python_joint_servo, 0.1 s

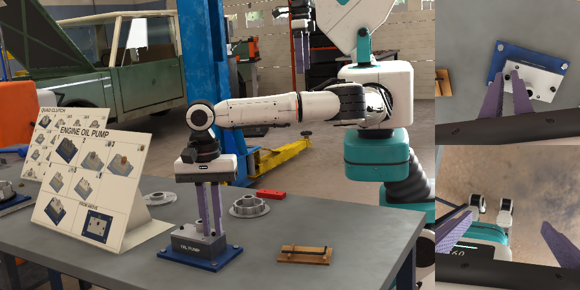R joints 157 31 -105 98 150 -104 68, 279 -121 342, 0 0 -100, 0 -100 0, 128. L joints -21 103 17 69 -77 91 -98, 377 645 71, 0 0 -100, 99 14 0, 15. Torso joints 283. Base. Camera 21 1529 493, 34 -91 -24, -94 -32 -10
right.servo_j([2.748, 0.536, -1.824, 1.715, 2.613, -1.816, 1.180])
right.gripper.move(0.128)
left.servo_j([-0.368, 1.802, 0.305, 1.210, -1.346, 1.582, -1.710])
left.gripper.move(0.015)
torso.move(0.283)
base.move(0.000, 0.000, 0.000)

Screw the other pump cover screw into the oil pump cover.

right.servo_j([2.748, 0.537, -1.824, 1.718, 2.612, -1.813, 1.181])
left.servo_j([-0.379, 1.796, 0.321, 1.208, -1.353, 1.586, -1.239])
torso.move(0.284)
